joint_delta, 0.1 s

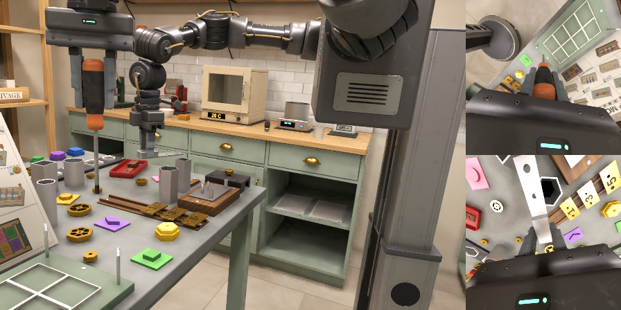R joints 94 -4 -110 70 -72 11 115, 565 -13 147, 0 0 -100, -75 66 0, 28. L joints 134 51 -129 113 -78 23 77, 462 397 329, 0 1 -100, 93 37 0, 29. Torso joints 875. Base. Camera 169 865 388, 17 -96 -24, -98 -19 7

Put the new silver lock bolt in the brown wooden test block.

R501495501499497501503472 L503507499503499498497471 B500500486
